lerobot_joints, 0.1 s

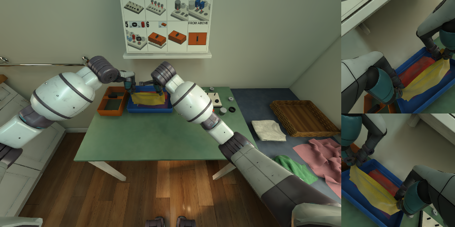R joints 59 11 -44 102 12 -89 38, 738 71 174, 6 1 -100, 98 17 6, 0, tips 13 53 151, 27 63 155, 6 73 153. L joints 63 50 -46 110 42 -71 37, 738 230 195, 6 -1 -100, -98 17 -6, 0, tips 18 -44 152, 29 -59 154, 6 -66 151. Torso joints 509. Base. Head 0 52. Camera 171 0 693, 61 0 -79, 0 -100 0
{"right_j1.pos": 58.5, "right_j2.pos": 11.5, "right_j3.pos": -44.0, "right_j4.pos": 102.2, "right_j5.pos": 12.5, "right_j6.pos": -89.4, "right_j7.pos": 37.6, "right_grip.pos": 0, "right_thumb_x.pos": 12.5, "right_thumb_y.pos": 52.6, "right_thumb_z.pos": 150.7, "right_index_x.pos": 26.9, "right_index_y.pos": 63.1, "right_index_z.pos": 154.8, "right_middle_x.pos": 5.9, "right_middle_y.pos": 72.5, "right_middle_z.pos": 153.4, "left_j1.pos": 62.7, "left_j2.pos": 50.0, "left_j3.pos": -46.1, "left_j4.pos": 110.2, "left_j5.pos": 41.6, "left_j6.pos": -70.9, "left_j7.pos": 37.3, "left_grip.pos": 0, "left_thumb_x.pos": 17.7, "left_thumb_y.pos": -44.4, "left_thumb_z.pos": 152.2, "left_index_x.pos": 28.5, "left_index_y.pos": -59.3, "left_index_z.pos": 153.6, "left_middle_x.pos": 5.9, "left_middle_y.pos": -65.6, "left_middle_z.pos": 151.5, "t1.pos": 509.2, "forward.pos": 0.0, "left.pos": 0.0, "turn_left.pos": 0.0, "pan.pos": -0.1, "tilt.pos": 52.1}

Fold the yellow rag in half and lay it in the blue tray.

{"right_j1.pos": 58.1, "right_j2.pos": 11.4, "right_j3.pos": -44.2, "right_j4.pos": 100.5, "right_j5.pos": 12.0, "right_j6.pos": -87.3, "right_j7.pos": 37.4, "right_grip.pos": 0, "right_thumb_x.pos": 23.8, "right_thumb_y.pos": 73.6, "right_thumb_z.pos": 142.7, "right_index_x.pos": 28.4, "right_index_y.pos": 44.3, "right_index_z.pos": 146.8, "right_middle_x.pos": 5.9, "right_middle_y.pos": 67.2, "right_middle_z.pos": 151.2, "left_j1.pos": 62.2, "left_j2.pos": 49.2, "left_j3.pos": -46.5, "left_j4.pos": 108.4, "left_j5.pos": 40.5, "left_j6.pos": -69.3, "left_j7.pos": 36.8, "left_grip.pos": 0, "left_thumb_x.pos": 23.8, "left_thumb_y.pos": -68.2, "left_thumb_z.pos": 143.6, "left_index_x.pos": 28.2, "left_index_y.pos": -43.0, "left_index_z.pos": 146.9, "left_middle_x.pos": 6.1, "left_middle_y.pos": -65.1, "left_middle_z.pos": 150.5, "t1.pos": 509.2, "forward.pos": 0.0, "left.pos": 0.0, "turn_left.pos": 0.0, "pan.pos": -0.1, "tilt.pos": 52.0}
